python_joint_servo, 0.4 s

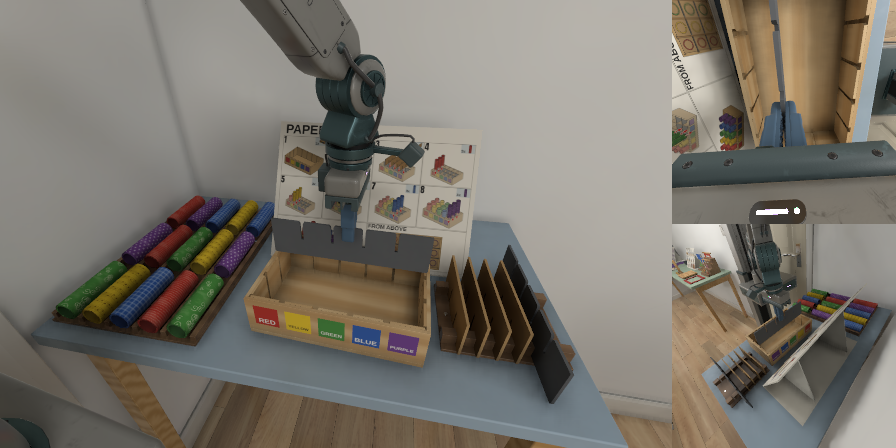R joints 20 28 -7 107 5 44 -124, 498 -213 146, 0 0 -100, -100 -6 0, 3. Torso joints 511. Camera 95 -320 427, 80 26 -54, 30 -95 -1
arm.servo_j([0.350, 0.497, -0.130, 1.870, 0.088, 0.774, -2.159])
arm.gripper.move(0.003)
torso.move(0.511)

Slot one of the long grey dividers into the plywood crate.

arm.servo_j([0.351, 0.523, -0.125, 1.876, 0.091, 0.743, -2.158])
arm.gripper.move(0.000)
